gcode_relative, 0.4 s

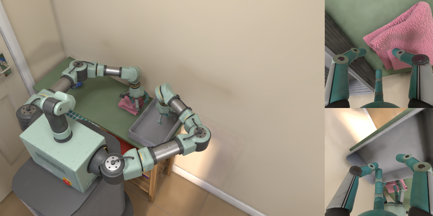R 523 -190 139, 19 0 -98, -49 87 -10, 32, tips 0 -10 147, 46 26 147, -9 5 147. L 570 11 42, 0 -17 -99, -1 99 -17, 68, tips 0 43 147, 36 -21 147, -36 -21 147. Base. Camera -315 -561 1388, 55 26 -79, 51 -86 7

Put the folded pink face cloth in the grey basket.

T1 G91 G1 X0.3 Y10.1 Z0.0 A0.0 B0.0 C0.0 S31.9
T2 G91 G1 X-5.4 Y35.9 Z38.9 A2.9 B-0.3 C-1.6 S103.0
T2 M100 (thumb) 0.0 7.0 0.1
T2 M100 (index) 4.9 -2.8 -0.1
T2 M100 (middle) -4.8 -2.8 -0.3
